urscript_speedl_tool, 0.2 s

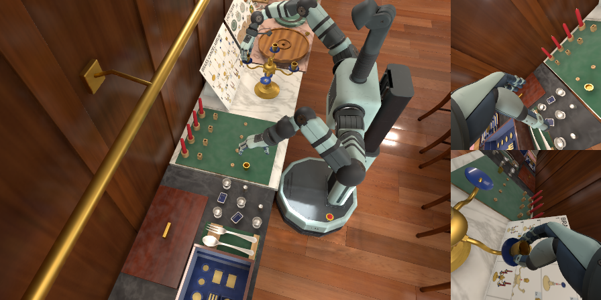R 94 1124 1365, 1 100 0, -62 0 -78, 23, tips 10 20 104, 20 56 105, 6 56 105, -9 34 53. L 90 989 661, 0 100 0, 98 0 -18, 81, tips 13 10 103, 18 -89 104, 3 -89 105, -11 -90 102. Base. Camera 1344, -2 83 56, 100 2 0

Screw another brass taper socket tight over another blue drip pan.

speedl(in_tool([0.000, 0.000, 0.000, 0.00, 0.00, 1.94]), a=5) # right
rq_move(230) # right
set_thumb([0.006, 0.003, -0.002]) # right
set_index([0.002, -0.008, -0.002]) # right
set_middle([-0.003, -0.007, -0.002]) # right
set_ring([0.000, 0.000, -0.007]) # right
speedl(in_tool([-0.003, 0.001, 0.001, 0.00, 0.00, 0.00]), a=5) # left
rq_move(0) # left
set_thumb([0.000, 0.000, 0.000]) # left
set_index([0.000, 0.000, 0.000]) # left
set_middle([0.000, 0.000, 0.000]) # left
set_ring([0.000, 0.000, 0.000]) # left
set_base([0.000, 0.000, 0.00])
